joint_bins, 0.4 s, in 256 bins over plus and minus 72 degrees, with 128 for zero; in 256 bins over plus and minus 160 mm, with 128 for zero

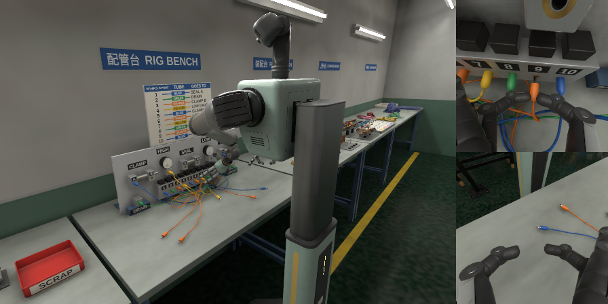R joints 92 59 -125 87 -77 41 49, 352 -362 123, -53 43 -73, 52 85 12, 36, tips 0 -28 129, 23 103 129, 0 26 130, -23 102 129. L joints 74 -16 -116 66 -60 -46 -98, 580 -139 55, 66 2 -75, 2 -100 -1, 7, tips 0 16 130, 23 -105 126, 0 -9 132, -23 -101 131. Torso joints 869. Base. Camera -458 797 637, 67 -68 -29, -72 -70 -2

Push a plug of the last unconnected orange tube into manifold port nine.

128 127 128 127 128 129 128 72 128 128 128 128 128 128 128 128 128 128 128 128 126 129 131 124 131 128 120 0 128 128 128 128 128 128 128 128 128 128 128 128 128 128 128 128
